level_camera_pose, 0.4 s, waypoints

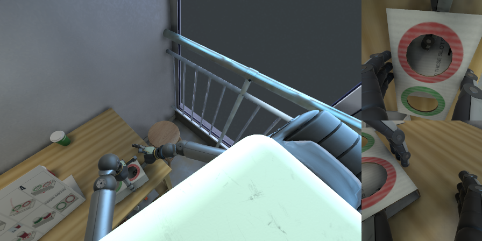R -255 814 306, -85 53 3, -6 -14 99, 126, tips 0 -77 144, 23 74 147, 0 74 147, -23 74 147. L -290 798 207, -4 100 6, 61 7 -79, 126, tips 0 84 141, 23 -62 147, 0 -62 147, -23 -62 147. Base. Camera 841, 0 82 58, 100 0 0
R436704326415553503494486599126t500500500i500500500m500500500r500500500 L428699302496600506561507421126t500500500i500500500m500500500r500500500 B500500500

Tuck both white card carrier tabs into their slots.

R437707327417556507494479597118t500512503 L427700303495600507561509421120t500487506i500491500m500490499r500490500
